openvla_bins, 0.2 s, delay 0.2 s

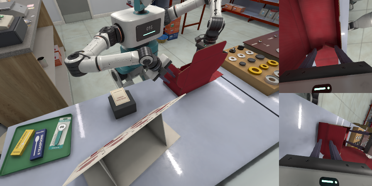R 177 -84 766, 59 29 76, 65 -73 -23, 32. L 393 -172 862, 3 69 73, -48 -63 61, 77. Base. Camera 603, -3 -69 -73

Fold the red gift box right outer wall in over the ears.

132 134 136 128 128 128 64 128 128 128 128 128 128 156 128 128 128
